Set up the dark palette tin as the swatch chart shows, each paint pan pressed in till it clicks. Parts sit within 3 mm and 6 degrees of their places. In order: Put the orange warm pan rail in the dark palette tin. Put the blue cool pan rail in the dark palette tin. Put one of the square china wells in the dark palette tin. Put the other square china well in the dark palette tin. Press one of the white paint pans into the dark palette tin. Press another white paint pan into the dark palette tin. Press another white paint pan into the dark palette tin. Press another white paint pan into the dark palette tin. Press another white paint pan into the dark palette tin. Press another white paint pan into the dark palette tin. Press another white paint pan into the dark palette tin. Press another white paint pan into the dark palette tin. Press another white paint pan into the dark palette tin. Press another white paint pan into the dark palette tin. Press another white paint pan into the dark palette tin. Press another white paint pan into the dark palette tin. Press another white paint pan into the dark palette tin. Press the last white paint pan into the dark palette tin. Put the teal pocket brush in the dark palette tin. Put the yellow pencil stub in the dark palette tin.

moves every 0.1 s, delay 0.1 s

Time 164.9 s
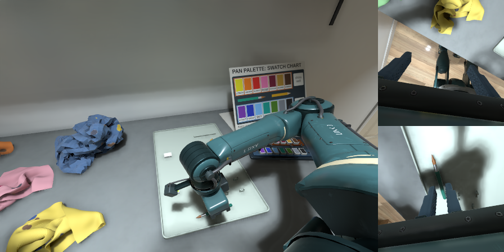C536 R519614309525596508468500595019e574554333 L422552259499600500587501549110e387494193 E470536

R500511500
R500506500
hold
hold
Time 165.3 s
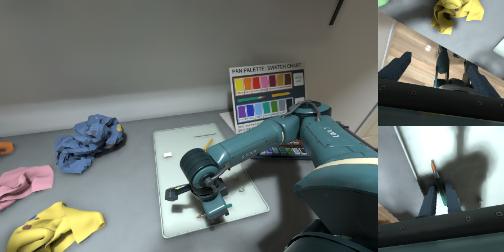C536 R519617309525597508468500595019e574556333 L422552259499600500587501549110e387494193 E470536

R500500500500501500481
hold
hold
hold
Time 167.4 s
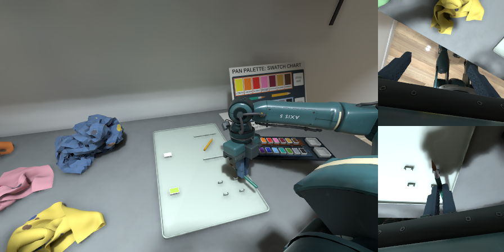C536 R545607335511597476590500544008e605545313 L422552259499600500587501549110e387494193 E470536

R519500521501535499500
R519500521500535499500
R518501521500535500500
R518500522501535500500
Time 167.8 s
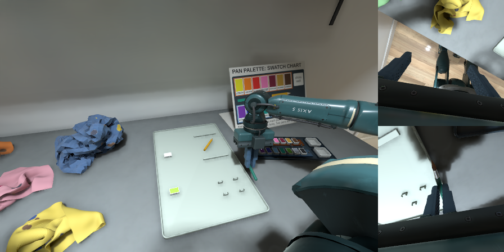C536 R554607344498596474600500493008e610543308 L422552259499600500587501549110e387494193 E470536

R518500522501534500500
R519500522500534500500
R519500523500535500500
R520500524500535499500
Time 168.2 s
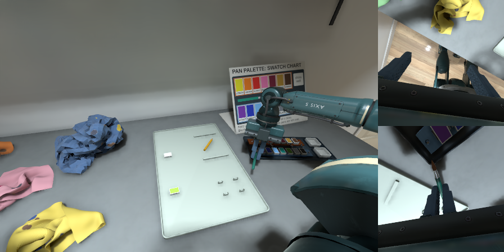C536 R562607354485596478583500444008e612542304 L422552259499600500587501549110e387494193 E470536

R521500525501535500500
R521500526501535500500
R522500526500535500500
R524501527500534499500
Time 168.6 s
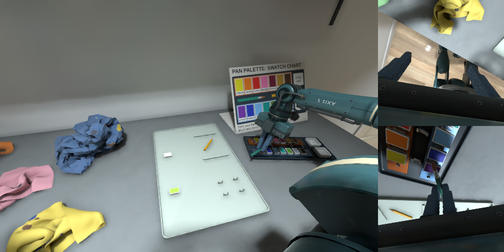C536 R571607365476596489543500410008e613542302 L422552259499600500587501549110e387494193 E470536

R524503528500534499500
R520507524501530500500
R516511518501524500500
R510508510500514499500
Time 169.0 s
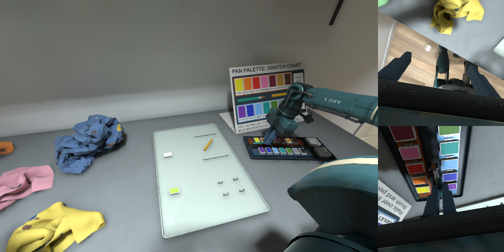C536 R580610374474596500501500400008e613542303 L422552259499600500587501549110e387494193 E470536

R503503503500505499500
hold
hold
hold
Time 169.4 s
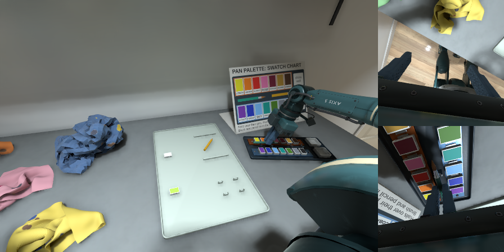C536 R581611375475597501496500400008e613542303 L422552259499600500587501549110e387494193 E470536

R500502500
R499504499
R499506499
R500506499
R500506500500500501500
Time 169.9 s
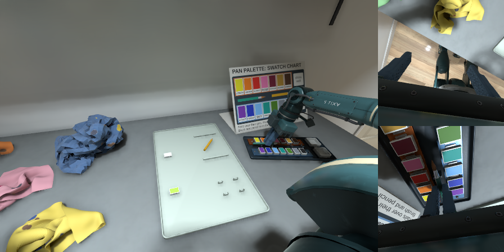C536 R581612375475597501496500400008e613542303 L422552259499600500587501549110e387494193 E470536

R500506500
R500500500
hold
hold
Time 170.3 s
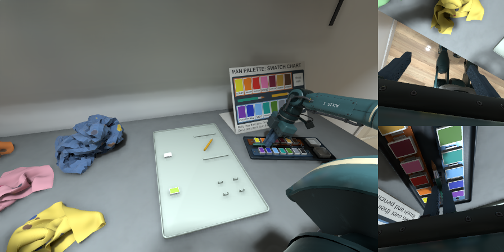C536 R581613375474596501496500400008e613542303 L422552259499600500587501549110e387494193 E470536

hold
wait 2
R500500500500500500510
R500500500500500500505
hold
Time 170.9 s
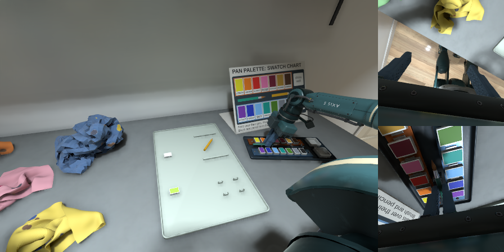C536 R581613375474596501496500400014e613542303 L422552259499600500587501549110e387494193 E470536

hold
hold
hold
R500499500
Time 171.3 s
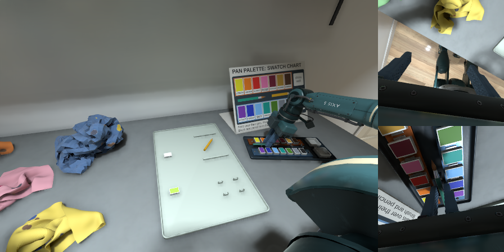C536 R581613375474596501496500400013e613542303 L422552259499600500587501549110e387494193 E470536

R500492500
R498485500500499500507
R485487501500494498500
R470493502500487496500
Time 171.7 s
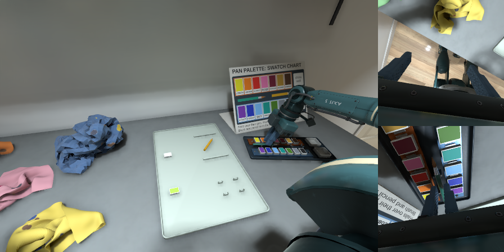C536 R580609375474597501498500400019e612542304 L422552259499600500587501549110e387494193 E470536

R456497503501479495500
R449499503501473494500
R447500503502470493500
R448501504503469493500
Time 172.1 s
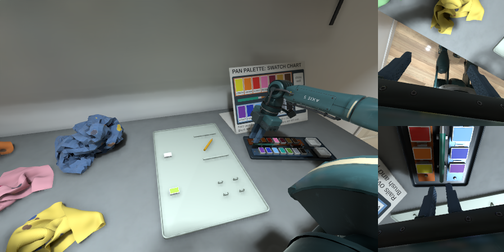C536 R561608376483598494530500405020e604547314 L422552259499600500587501549110e387494193 E470536

R449500504504469494500
R449500504504469494500
R448500505505470495500e465504525
R449500506505472496500
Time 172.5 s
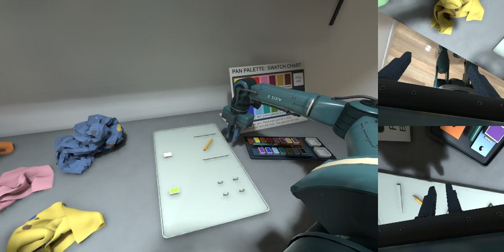C536 R538608378495600495570500429020e590550326 L422552259499600500587501549110e387494193 E470536

R458500505504479497500
R470500503503486498500
R484500501502493500500
hold
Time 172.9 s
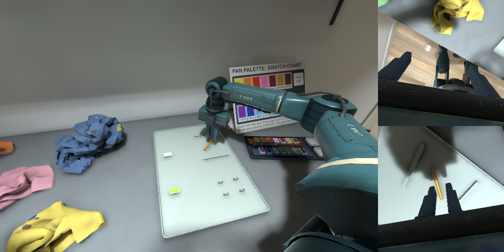C536 R522608380500600500587500451020e580551331 L422551259499600500587501549110e387494193 E470536

R499500500500500500500
R500500500
R500501500
R500507500500501500500
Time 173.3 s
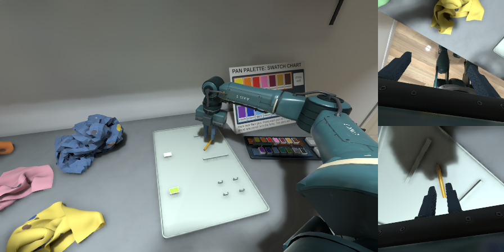C536 R522608380500600500588500452020e580551331 L422551259499600500587501549110e387494193 E470536

R500513499500502500500
R499517499500502500500
R500517499
R500514500500501500500
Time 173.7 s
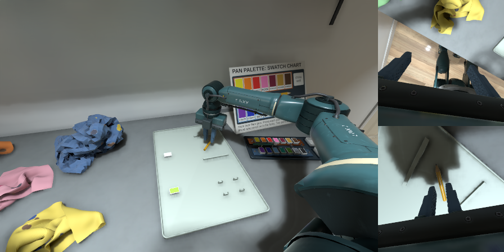C536 R522613380500600500586500450020e579553331 L422551259499600500587501549110e387494193 E470536

R500511500
R500506500
hold
hold
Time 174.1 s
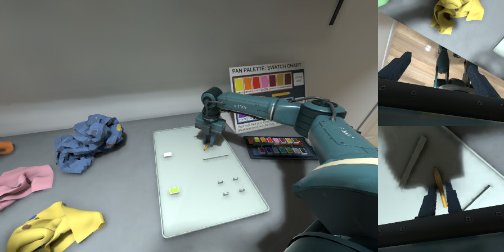C536 R522617380500600500586500449020e579554331 L422551259499600500587501549110e387494193 E470536

R500500500500500500480
hold
hold
hold
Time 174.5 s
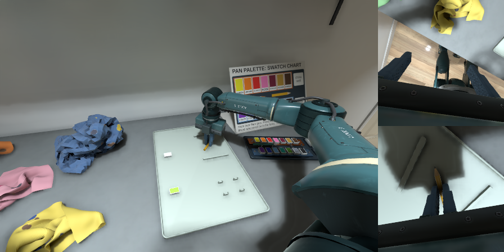C536 R522617380500600500586500449008e579554331 L422551259499600500587501549110e387494193 E470536

hold
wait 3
R500492500
R502483500500501500500
R512476500500504500500
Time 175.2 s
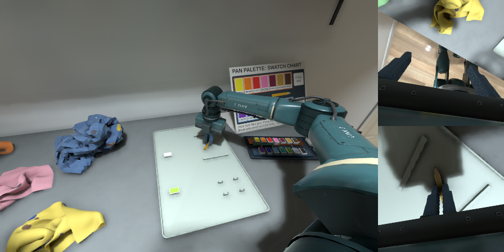C536 R522614380500600500586500449008e579553331 L422551259499600500587501549110e387494193 E470536

R525477499500508500500
R542485498500513501500
R556494496499517500500
R563499496499520500500
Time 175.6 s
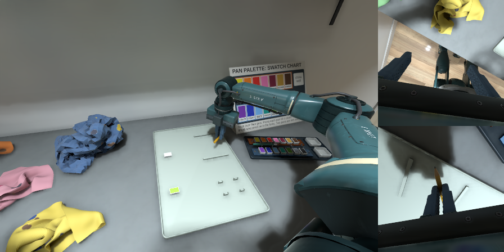C536 R539607379500600500575500434008e592549325 L422551259499600500587501549110e387494193 E470536

R563500496500521500500
R562501496500522500500
R562500496500523499500
R563500496499523499500
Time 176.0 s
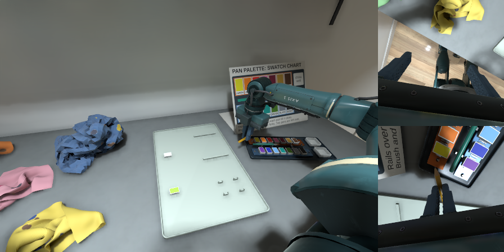C536 R566607377500600500550500413008e605546313 L422551259499600500587501549110e387494193 E470536

R563500497500523500500
R563501496500523500500
R562500496500522499500
R561501497500520499500
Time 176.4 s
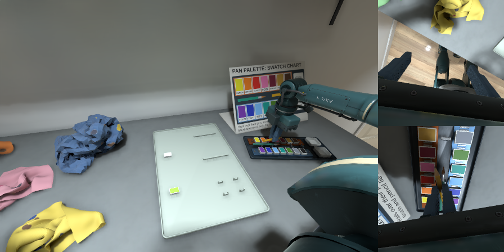C536 R593607375500600500518500402008e613542303 L422551259499600500587501549110e387494193 E470536

R557502497500518500500
R543507497500514500500
R526511498500509499500
R512509500
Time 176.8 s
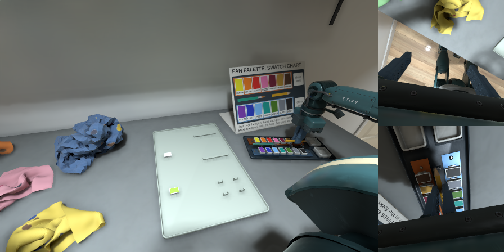C536 R612610374500600500497500400008e614540300 L422551259499600500587501549110e387494193 E470536

hold
hold
hold
R499501500
R499503500
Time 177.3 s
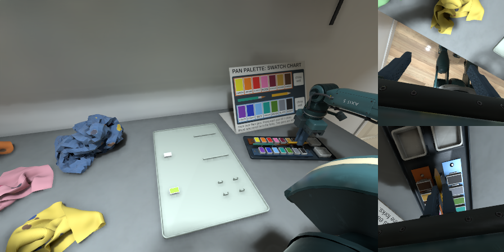C536 R613611374500600500496500400008e614540300 L422551259499600500587501549110e387494193 E470536

R499505501500500501500
R500506501
R500506500
R500506499
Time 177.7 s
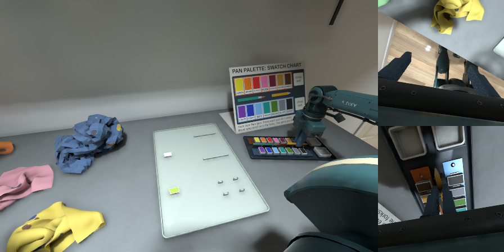C536 R612613374500600500496500400008e614541301 L422551259499600500587501549110e387494193 E470536

R500506500
R500500500
hold
hold
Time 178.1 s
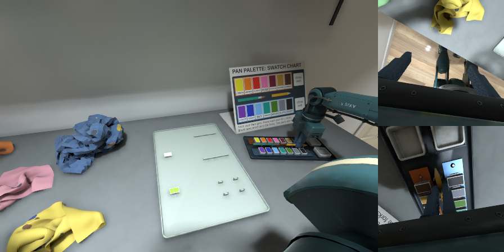C536 R612614374500600499496499400008e614541301 L422551259499600500587501549110e387494193 E470536

hold
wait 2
R500500500500500500510
R500500500500500500505
R500500500
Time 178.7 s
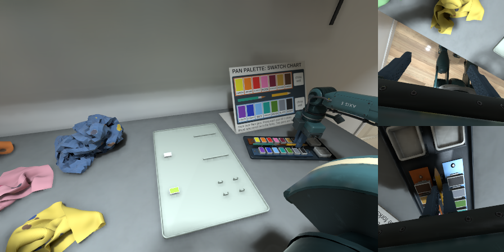C536 R612614374500600500496500400013e614541301 L422551259499600500587501549110e387494193 E470536

R500495500
R500486500
R500474500
R500464500
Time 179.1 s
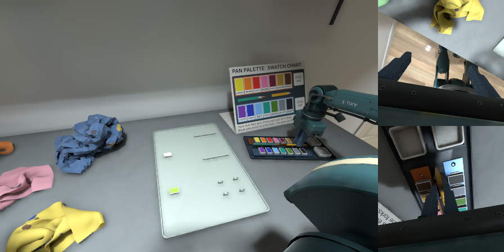C536 R612610374500600500496500400013e615540300 L422551259499600500587501549110e387494193 E470536

R488460497
R473461492
R459473488
R450489486
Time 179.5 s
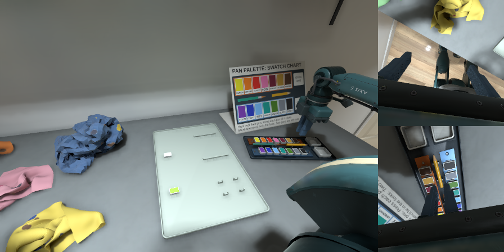C536 R605593372500600500496500400013e616538297 L422551259499600500587501549110e387494193 E470536

R454499487500500500500
R465501490
R481501494
R492501498
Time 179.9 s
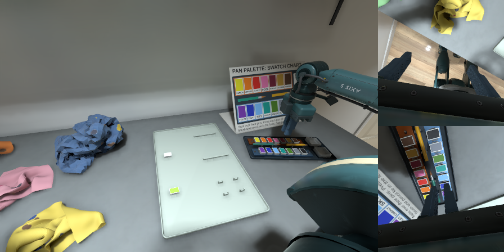C536 R588592367500600500496500400013e616538297 L422551259499600500587501549110e387494193 E470536

hold
R500500500
R501500500500500500540
R501500500500500500540
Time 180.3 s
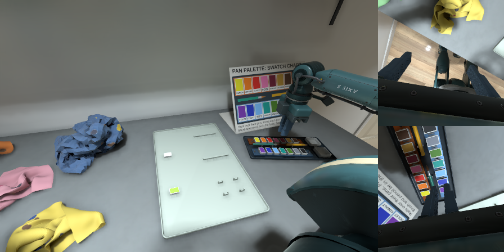C536 R587592367500600500496500400013e616538297 L422551259499600500587501549110e387494193 E470536

R500500500500500500540
R500500500500500500540
R500500500500500500540
R500500500500500500540
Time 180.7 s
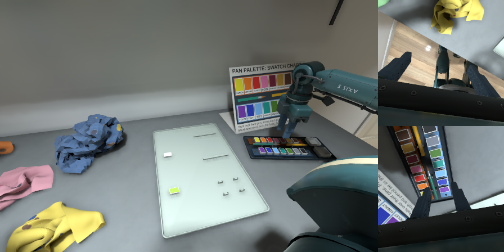C536 R587592367500600500496500400048e616538297 L422551259499600500587501549110e387494193 E470536

R500500500500500500540
R500500500500500500540
R500500500500500500540
hold
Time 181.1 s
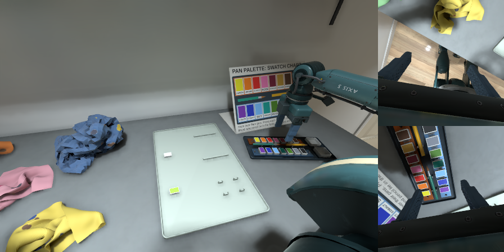C536 R587592367500600500496500400084e616538297 L422551259499600500587501549110e387494193 E470536

hold
hold
hold
hold
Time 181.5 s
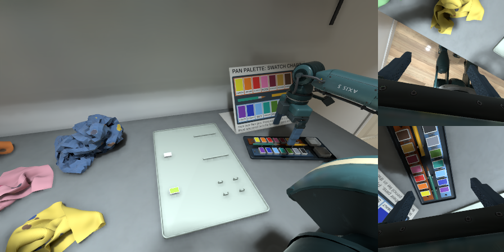C536 R587592367500600500496500400110e616538297 L422551259499600500587501549110e387494193 E470536

hold
hold
hold
hold
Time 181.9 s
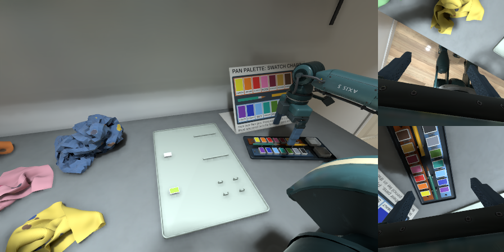C536 R587592367500600500496500400110e616538297 L422551259499600500587501549110e387494193 E470536

hold
hold
hold
